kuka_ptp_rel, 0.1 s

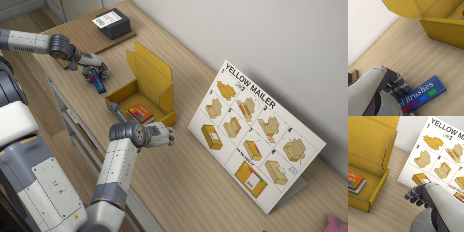R joints -3 58 -31 127 21 -53 62, 411 -229 987, 1 24 -97, 100 -4 0, 86, tips 15 -4 125, 21 97 126, 4 97 125, -12 98 121, -27 95 107. L joints 1 44 -35 105 16 -47 35, 452 245 877, 0 0 -100, -98 18 0, 37, tips 15 -20 124, 21 -72 125, 4 -72 125, -12 -72 122, -28 -76 109. Torso joints 899. Base. Camera 72 -798 1907, 38 51 -77, 80 -60 0

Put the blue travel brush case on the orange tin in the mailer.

L: PTP_REL {A1 0.01, A2 0.00, A3 -0.01, A4 -0.10, A5 0.03, A6 0.09, A7 -0.03}
L: GRIP(29.3)
L: SET_thumb({thumb_x 0.0, thumb_y -1.1, thumb_z 0.0})
L: SET_index({index_x 0.0, index_y 1.5, index_z 0.0})
L: SET_middle({middle_x 0.0, middle_y 1.5, middle_z 0.0})
L: SET_ring({ring_x 0.0, ring_y 1.5, ring_z 0.0})
L: SET_little({little_x 0.0, little_y 1.6, little_z 0.0})
